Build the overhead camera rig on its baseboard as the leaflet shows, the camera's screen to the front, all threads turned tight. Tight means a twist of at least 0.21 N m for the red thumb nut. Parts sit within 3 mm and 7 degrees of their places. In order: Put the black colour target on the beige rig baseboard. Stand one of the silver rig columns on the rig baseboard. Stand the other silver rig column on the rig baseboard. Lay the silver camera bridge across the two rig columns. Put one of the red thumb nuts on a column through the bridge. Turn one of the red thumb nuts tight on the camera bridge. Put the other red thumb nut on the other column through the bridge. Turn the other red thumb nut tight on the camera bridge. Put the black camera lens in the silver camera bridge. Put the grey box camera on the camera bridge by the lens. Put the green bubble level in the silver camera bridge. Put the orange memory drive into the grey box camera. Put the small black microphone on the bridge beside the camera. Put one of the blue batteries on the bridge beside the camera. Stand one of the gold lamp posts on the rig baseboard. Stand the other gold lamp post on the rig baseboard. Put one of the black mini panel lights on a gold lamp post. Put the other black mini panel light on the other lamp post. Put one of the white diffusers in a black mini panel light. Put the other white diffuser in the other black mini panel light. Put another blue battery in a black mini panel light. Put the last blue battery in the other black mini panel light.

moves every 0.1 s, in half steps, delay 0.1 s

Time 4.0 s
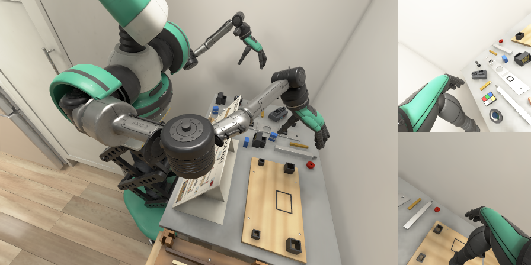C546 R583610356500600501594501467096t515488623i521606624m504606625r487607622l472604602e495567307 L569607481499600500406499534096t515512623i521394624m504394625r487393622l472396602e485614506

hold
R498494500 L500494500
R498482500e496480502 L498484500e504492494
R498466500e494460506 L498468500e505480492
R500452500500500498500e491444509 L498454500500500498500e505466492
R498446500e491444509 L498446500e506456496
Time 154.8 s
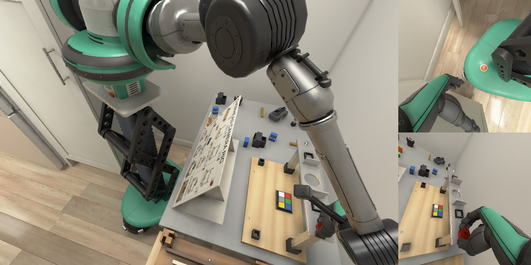C546 R575619288499600500587500549020t514529624i525561625m508567625r490540562l479540557e511514316 L389744468453575455436435459096t515512623i521394624m504394625r487393622l472396602e390611459

R499498498499614498500t507538482i496482493r500500497l500500498
R499498498499612498500t507537483i496483493l500500498
R497500497500612500500t507535484i497484494m497479491r500501497l500501498e423514464
R495500498503612501500t507534485m497480491l500501498e438536462
R497500497500614500500t507533486i497485494l500501498
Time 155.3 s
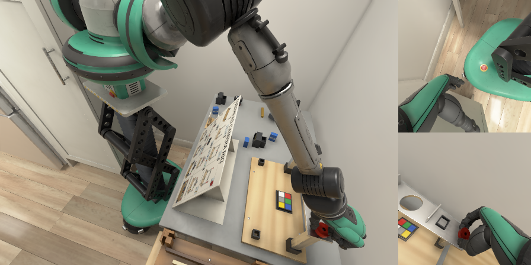C546 R575619288500600501588501453020t514529624i524561625m506566625r490541558l479540553e495511311 L389744468453575455436435459096t515512623i521394624m504394625r487393622l472396602e390611459

R499500498500616500500t506532487m500481492r499501498
R500500500498604501500m499482492l500501499
R498500501499588503500t505531487l500501499
R498500501501558502500i498486495r500502499
Rt505526491i498488496m499484494
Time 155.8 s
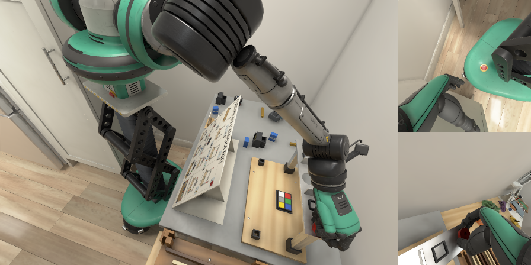C546 R575619288501600500525500403020t515529624i524561625m506566625r490542556l478542551e501518310 L389744468452575455436435459096t515512623i521394624m504394625r487393622l472396602e391611460

Rt504525491m500485494
Rt504529489i497486495m500483493
Rt503532487i497484494m499482492
Rt503533486
R498500501498502501500t503534486i497483494m499481492
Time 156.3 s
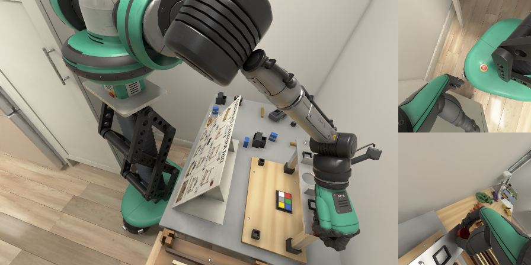C546 R575619288500600501514500401021t516528624i523562625m506566625r490543556l478542551e503519310 L389744468453575455436435459096t515512623i521394624m504394625r487393622l472396602e391611460

R498500501500532500500
R498500501500574500500
R499500503501574502500
R500500504501538502500t502530488i498485494m498483493
Rt503532487i498484494m498482492
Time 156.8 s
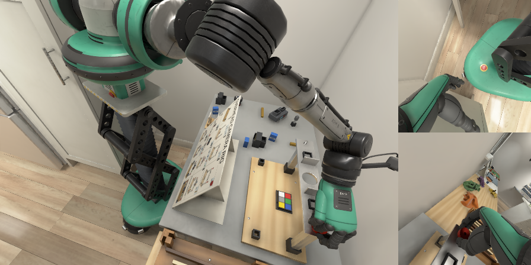C546 R575619288500600500477500403021t516528624i523562626m507566625r490543556l478542551e510523312 L389744468453575455436435459096t515512623i521394624m504394625r487393622l472396602e391611460

hold
Rm500481492
hold
R497500503500500500500
R497500503502532499500
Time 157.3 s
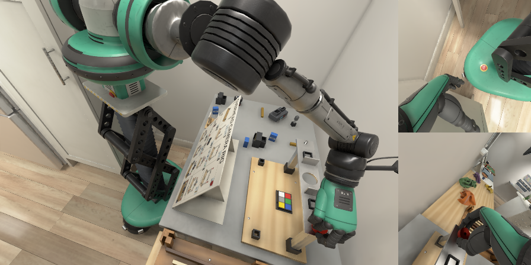C546 R575619288500600500473500404021t516528624i524562625m506566625r490543556l478542551e511524312 L389744468453575455436435459096t515512623i521394624m504394625r487393622l472396602e391611460

R497500503502574499500
R500500504503572501500
R500500506501538502500
hold
Rt504531488i497485495
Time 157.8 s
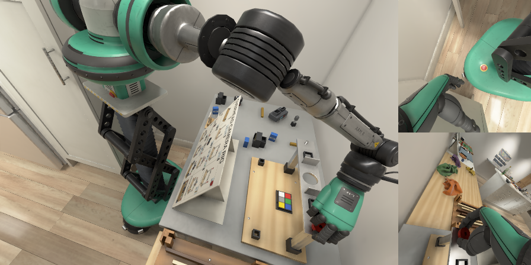C546 R575619288500600500437500422020t514529624i524561625m507566626r490543556l478542551e517529315 L390743468452575455436435459096t515512623i521394624m504394625r487393622l472396602e391611460

hold
hold
R498500505502544499500t505530489i497486495m498481492
R499500507502584499500
R501500508502568499500t505529489m499482492
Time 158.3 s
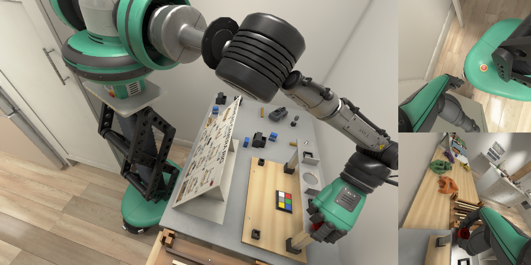C546 R575619288500600500423500436021t514529624i524561626m506566626r490543556l478542551e519530316 L389744468453575455436435458096t515512623i521394624m504394625r487393622l472396602e391611460

R502500510502528499500i497487495
Rt506528490
Rt507527490
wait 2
R500498511t504514496i499493498m499490497
R499496509t500499500i500499500m500499500
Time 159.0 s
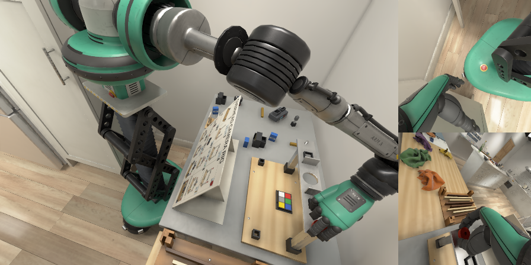C546 R575619288500600500411500454021t513529624i524561625m508567626r490543556l478542551e524534320 L389743468453575455436435458096t515512623i521394624m504394625r487393622l472396602e391611460

Ri500501500m500501500
R501498508t500499500i499501500m500501500
Rt499498499i499501499m500501499
R501500504500492500500t502507499i498493498m498494498r500497510l501497509
R501502504500460500500t504523494i497485496m498486495r500497508l501497507
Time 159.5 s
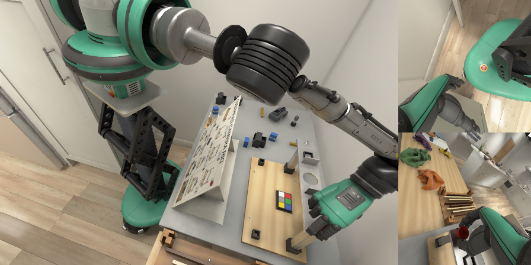C546 R575619288500600500411500454027t513527624i525566626m508570626r490543556l478542551e524534320 L389744468453575455436435458096t515512623i521394624m504394625r487393622l472396602e391611460

R501502502500432500500t506536486i496477493m498479492r500499504l501499503
R501500502500442500500t505539482i495475491m499479491r500500497l501501498
Ri495475490m499481491r500500497
Rt502539481r500500497l500500498
Rt501538482m498482492r500501497l500500498
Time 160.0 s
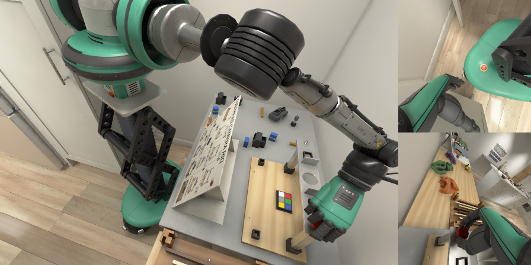C546 R574619289500600500432500427021t517529624i524565626m507566625r490541560l479540555e519529316 L389744468453575455436435459096t515512623i521394624m504394625r487393622l472396602e391611460

Rt501537483i496477491m499482492l500500498
R501500502500502500500t501535484i496478491m499483492r500501498l500501498
R501500502502520499500t501533485i496479492m500484493r500501498l500501498
R501502502502542499500t500532487i495480493
R503502503500562500500t501531487i496481493l500501499
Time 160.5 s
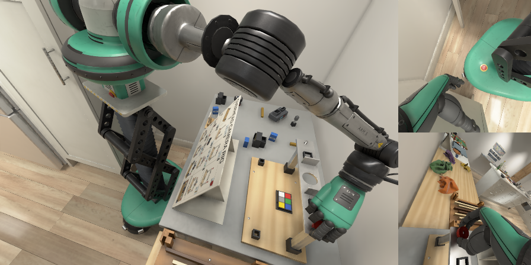C546 R575619288500600500425500433021t513530624i525564626m506567626r490542557l478541552e521531318 L389744468453575455436435459096t515512623i521394624m504394625r487393622l472396602e391611460

R501502504500572500500m499484494r499501499
R500502506500570500500t507530488i497483493
R500500506502558499500i496484494m499482493
R501500508502534499500
Rt512528489
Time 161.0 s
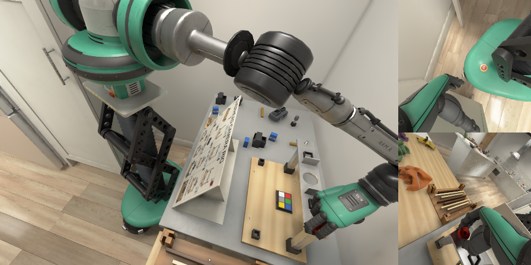C546 R575619288500600500402500479020t506531623i526561625m506569626r490543556l478542551e529538324 L389744468453575455436435458096t515512623i521394624m504394625r487393622l472396602e391611460

hold
Rt515528489m499481492
hold
hold
R501498508t507515496i497492498m499490497
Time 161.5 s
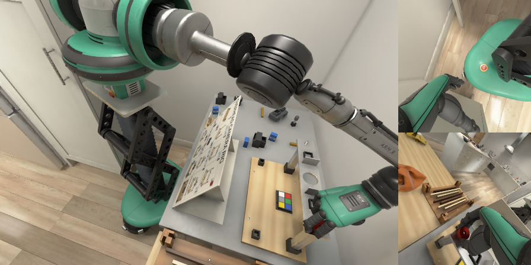C546 R575619288500600500401500484020t507531623i526562625m507569626r490543556l478542551e530539325 L389744468453575455436435458096t515512623i521394624m504394625r487393622l472396602e391611460

R503496507t499500500i500499500m500499500
Rt499499500i500501500m500501500
Rt499498500m500501500
R500498506t499498499i499501499m500501499
R500498504500502500500t500497500i499501499m500502499
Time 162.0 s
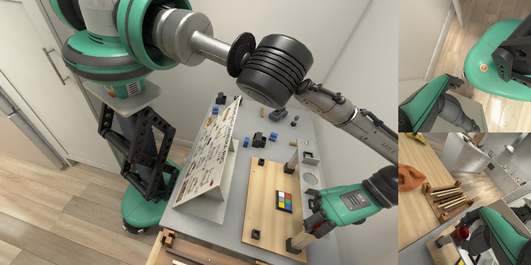C546 R575619288500600500401500484024t506529623i528565626m507571627r490543556l478542551e530539325 L389744468453575455436435458096t515512623i521394624m504394625r487393622l472396602e391611460

Rt503491501i498508499m500507499r500499504l501498502
R500496504t506491501i496511499m500507499l501498503
R501480502t507492501i496510499m500504500r500498507l501498506
R497462499t505498501i497502500m500499500r500500504
R491442493t503494500i499503500m500503500r500501503l500499503e465480471
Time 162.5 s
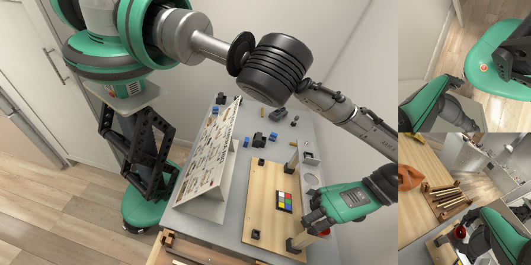C546 R575617289500600500401500485043t511520624i525576625m507578625r490542560l479540554e529538324 L389744468453575455436435459096t515512623i521394624m504394625r487393622l472396602e391611460

R481430490t502494500i500503500r500500502l500500502e458472465
R470416484l500500502e452456465
R460406481e450436472 Le500500500
R458398480r500499501e455422484
R458398482r500499501e460416497
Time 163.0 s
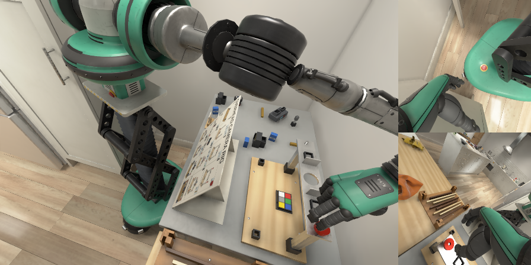C546 R570598286500600500401500485052t515514624i524580625m507581625r490541564l478539559e519528316 L390743468453576455436435458096t515512623i521394624m504394625r487393622l472396602e391611460

R460398481e467412509 Le498500501
R460400481r500500501e471414518
R460400481e474416527 Le497502499
R460398480e478418537
R460398480e485424545 Le496502495
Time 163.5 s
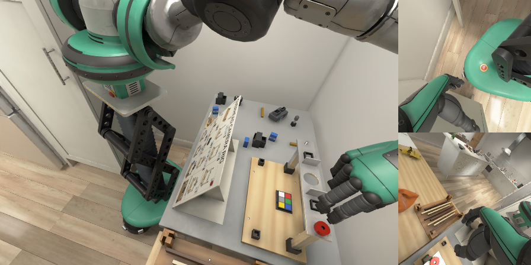C546 R559573281500600500401500485053t515513624i524580625m507581625r490540565l478539559e510506319 L389744468453575455436435458096t515512623i521394624m504394625r487393622l472396602e391611460

R460400481e484436541
R461406483e478454526 Le497502497
R463412482e475470514
R470430484e480482508
R478450489500500500500e488486507
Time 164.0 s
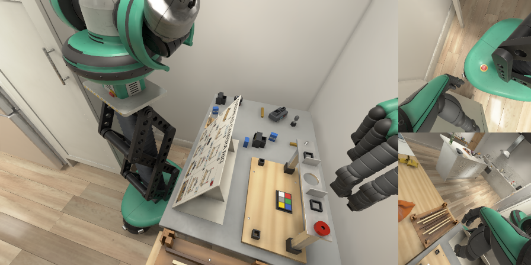C546 R550548277500600500401500485053t515513624i524580625m507581625r490541566l478539559e505491327 L389744468452575455436435459096t515512623i521394624m504394625r487393622l472396602e391611460

R490474496
hold
hold
hold
hold
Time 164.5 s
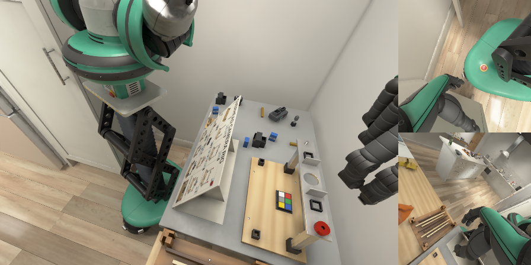C546 R547541275500600500401500485053t515513624i524580625m507581625r490541566l478539559e503490328 L389744468453575455436435459096t515512623i521394624m504394625r487393622l472396602e390611460

hold
B503501501
B511505501
B522510500
B532514500
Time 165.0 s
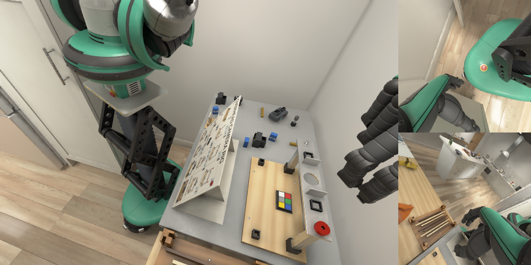C546 R547542277500600501401501485053t515513624i524580625m507581625r490541566l478539559e504490330 L390743470453576455436435458096t515512623i521394624m504394625r487393622l472396602e391611461

B539517500
B541519500
B540518500
B534515500
B525511500
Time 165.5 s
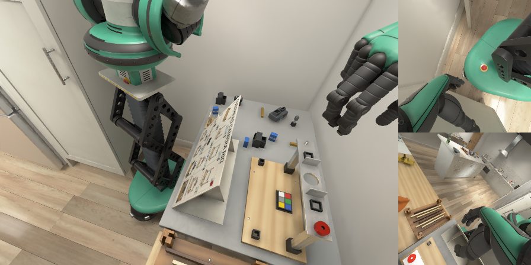C546 R554541300500600500401500485053t515513624i524580625m507581625r490541566l478539559e509490349 L396744492453575454436435459096t515512623i521394624m504394625r487393622l472396602e397611481

B513506500
hold
hold
hold
hold
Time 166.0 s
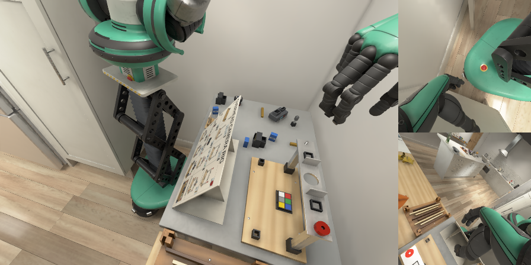C546 R555541303500600500401500485053t515513624i524580625m507581625r490541566l478539559e511490356 L398744496453575455436435458096t515512623i521394624m504394625r487393622l472396602e399611488

hold
hold
hold
hold
R509500505500492500500
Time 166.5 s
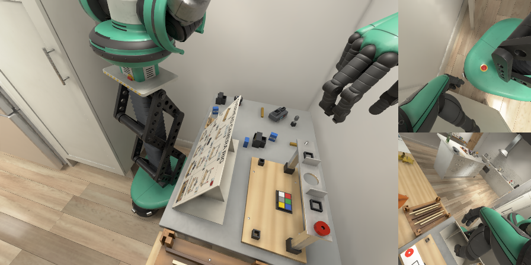C546 R555541304500600500401500485053t515513624i524580625m507581625r490541566l478539559e512490357 L398744496453575455436435458096t515512623i521394624m504394625r487393622l472396602e399611488

R520500518500484500500
R532498532500474500500
R541498538500466500500
R546500540500462500500
R546502540500460500500
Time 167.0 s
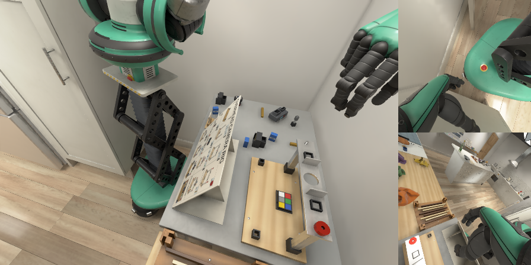C546 R562541310500600500406500465053t515513624i524580625m507581625r490541566l478539559e512488359 L398744496453575455436435458096t515512623i521394624m504394625r487393622l472396602e399611488

R546508540500460500500
R547512542499460498500
R547518544499460498500
R547522542500460500500
R547530542500460500500
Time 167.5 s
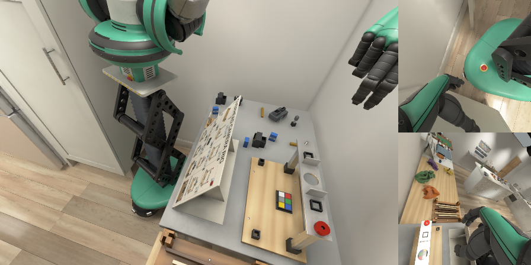C546 R574545321500600500424500435053t515513624i524580625m507581625r490541566l478539559e512485362 L398744496453575455436435458096t515512623i521394624m504394625r487393622l472396602e399611488

R547538542500460500500
R547544542500460500500e508514488
R547546542502460499500e509522479
R547546542501460497500e508530471
R546548540499460498500e512530476
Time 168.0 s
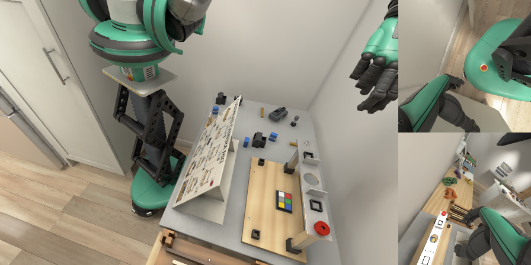C546 R586555331499600500452500412053t515513624i524580625m507581625r490541566l478539559e515488360 L398744496453575455436435458096t515512623i521394624m504394625r487393622l472396602e399611488

R547548542500460500500
R547550542500460500500
R547552544499460498500
R547558544499460498500
R547570542500460500500
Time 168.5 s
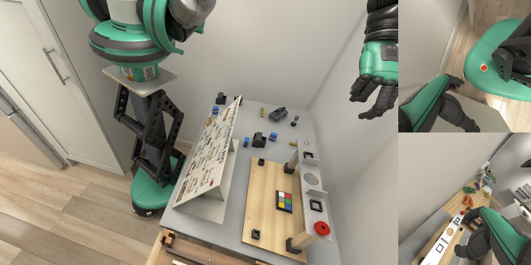C546 R600570343500600500490500401053t515513624i524580625m507581625r490541566l478539559e521496357 L398744496453575455436435458096t515512623i521394624m504394625r487393622l472396602e399611488

R546582540500462500500
R543592539501464497500
R540600536501466497500
R536604531500468500500
R533606528500472500500
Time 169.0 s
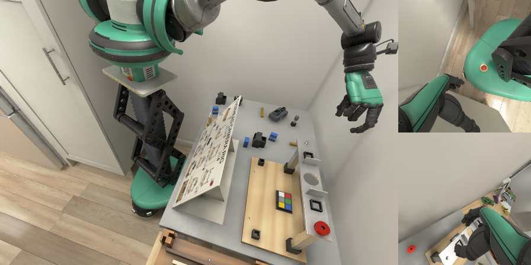C546 R610593353499600501522501402053t515513624i524580625m507581625r490541566l478539559e531506357 L398744496453575455436435458096t515512623i521394624m504394625r487393622l472396602e399611488

R529608525499474498500
R529610525499476498500
R529610525499476498500
R529608525499476498500
R529608525499476498500
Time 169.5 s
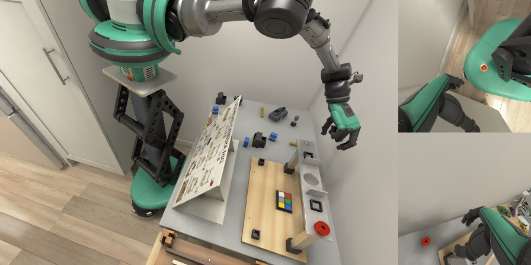C546 R617618359499600500541501409053t515513624i524580625m507581625r490541566l478539559e539520358 L398744496453575455436435458096t515512623i521394624m504394625r487393622l472396602e399611488

R529608523499476498500
R529610523499474498500
R526608522499476498500
R523602519499480498500
R517588515499486498500
